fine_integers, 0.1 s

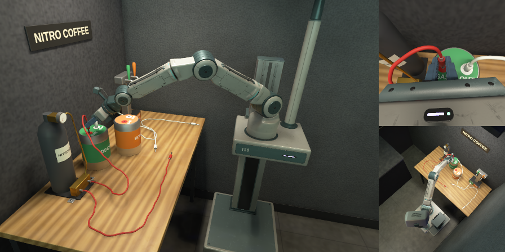R 343 -768 237, 12 -75 -65, -99 -17 0, 14. Base. Camera 1192 -129 738, -87 -19 -45, -23 97 4
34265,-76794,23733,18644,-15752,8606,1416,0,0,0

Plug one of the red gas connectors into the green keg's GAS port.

34279,-76789,23755,18641,-15760,8618,27,2,-1,2
